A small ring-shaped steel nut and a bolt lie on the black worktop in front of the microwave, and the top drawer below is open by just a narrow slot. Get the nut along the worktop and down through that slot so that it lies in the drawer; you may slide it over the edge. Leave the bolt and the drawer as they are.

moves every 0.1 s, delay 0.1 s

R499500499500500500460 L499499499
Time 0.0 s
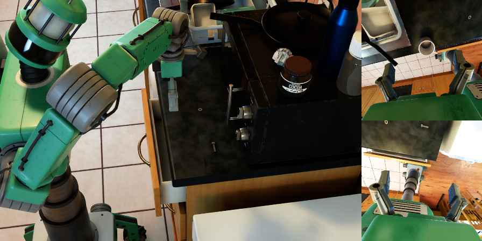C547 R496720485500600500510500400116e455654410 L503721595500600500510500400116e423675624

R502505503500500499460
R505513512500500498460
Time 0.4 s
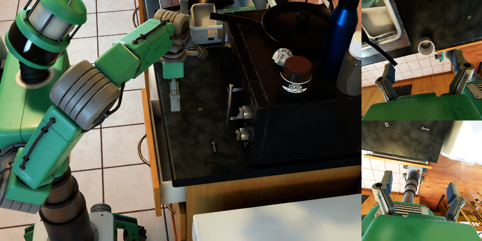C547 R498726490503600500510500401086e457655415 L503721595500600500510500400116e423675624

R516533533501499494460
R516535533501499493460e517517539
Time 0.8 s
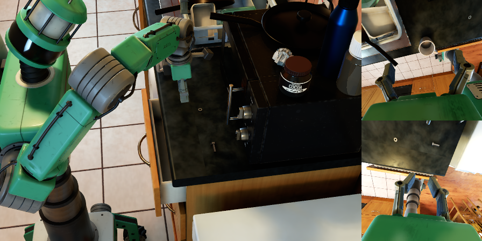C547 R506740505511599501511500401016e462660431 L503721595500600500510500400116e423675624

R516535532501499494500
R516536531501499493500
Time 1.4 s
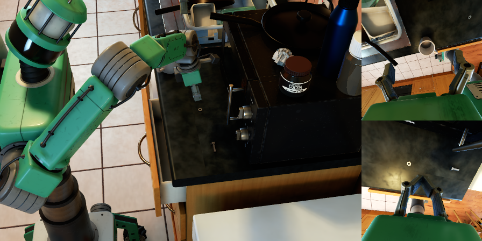C547 R517763525523597503513500401000e470676452 L503721595500600500510500400116e423675624

R516537524e527552520
R514534520e521550519
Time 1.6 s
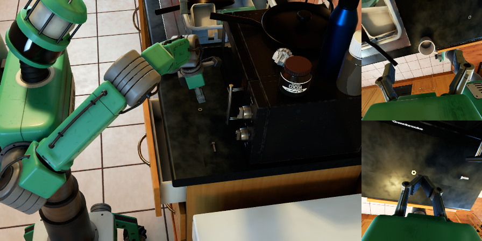C547 R520772531525597502513499401000e475686456 L503721595500600500510500400116e423675624

R510527514501500499500e515542515
R506520508e510532511
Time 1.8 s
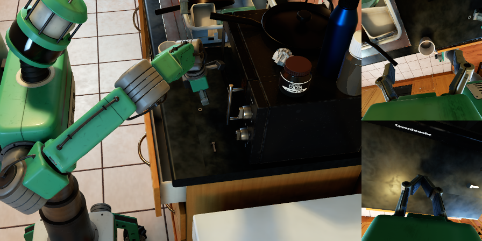C547 R523778535525597503513499401000e478694458 L503721595500600500510500400116e423675624

R503510503
hold
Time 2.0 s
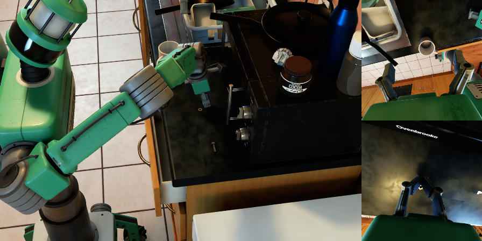C547 R524781536525597503513499401000e480697459 L503721595500600500510500400116e423674624

R499500499
hold
hold
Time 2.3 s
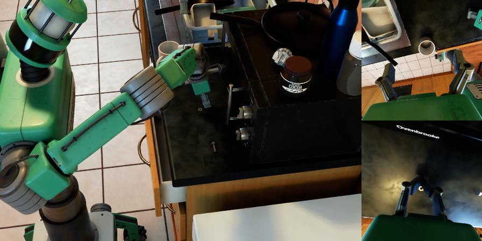C547 R524781536526597503513500401000e480697459 L503721595500600500510500400116e423674624

hold
R498499498
R498499497
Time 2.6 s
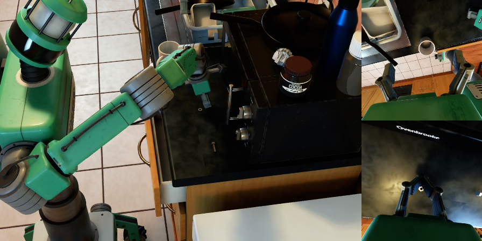C547 R524781536526597503513500401000e480697459 L503721595500600500510500400116e423674624

R498498497
hold
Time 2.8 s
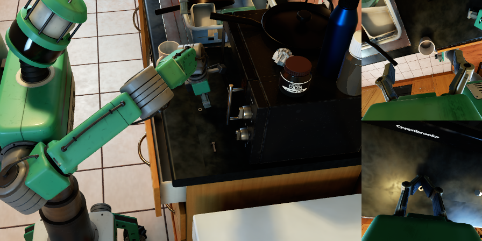C547 R524781536526597503513500401000e480697459 L503721595500600500510500400116e423674624

hold
hold
R499501497
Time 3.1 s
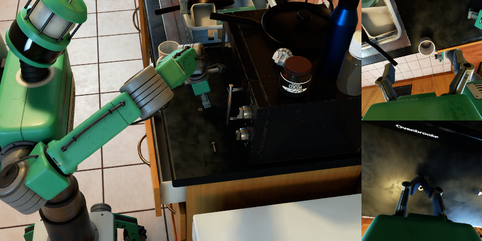C547 R524781536526597503513500401000e480697459 L503721595500600500510500400116e423674624

R499503496
R500504495
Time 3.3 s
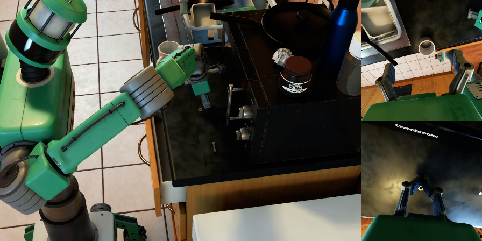C547 R524781535526597503513500401000e480697459 L503721595500600500510500400116e423674624

R500504495
R500504496
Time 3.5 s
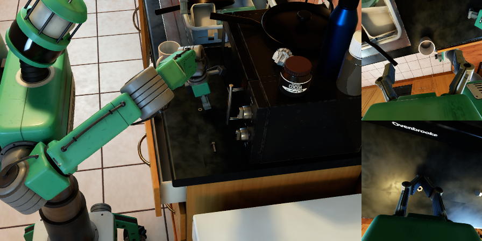C547 R524782534526597503513500401000e480697458 L503721595500600500510500400116e423674624

R499505497
R499505498
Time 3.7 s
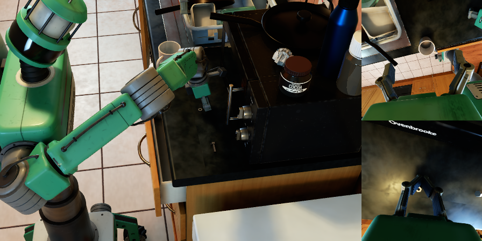C547 R524783534526597503513500401000e480697458 L503721595500600500510500400116e423674624

R498505499
R498505499
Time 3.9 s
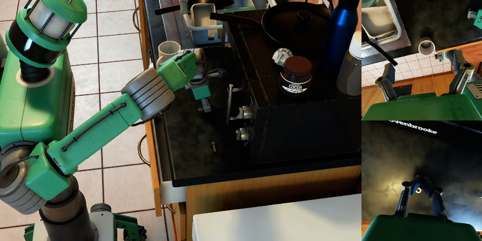C547 R524784534526597503513500401000e480698458 L503721595500600500510500400116e423674624

R499499499
hold
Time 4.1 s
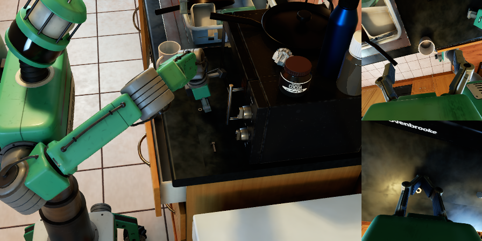C547 R524784534526597503513500401000e480698459 L503721595500600500510500400116e423674624

hold
hold
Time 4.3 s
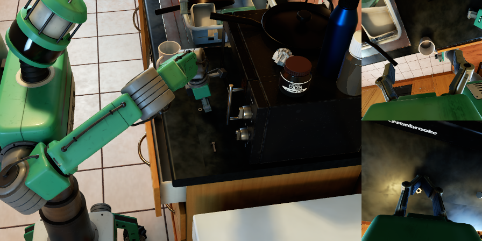C547 R524784534526597503513500401000e480698459 L503721595500600500510500400116e423675624

hold
hold
R490499497e502505500
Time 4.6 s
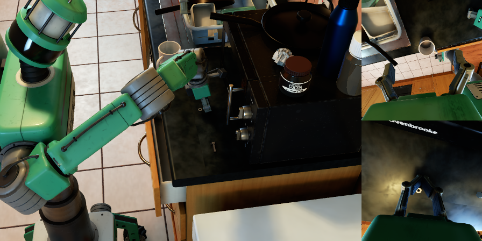C547 R524784534526597503513500401000e480698459 L503721595500600500510500400116e423675624

R480499496e503502496
R469499494e500495496
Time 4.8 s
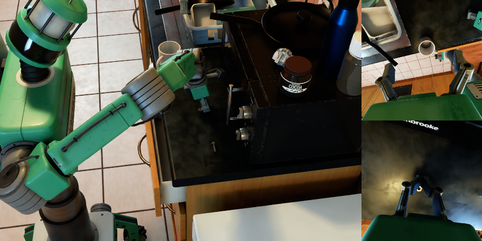C547 R520784534526597503513500401000e481697457 L503721595500600500510500400116e423675624

R463499493e495489499
R459499493e491486502
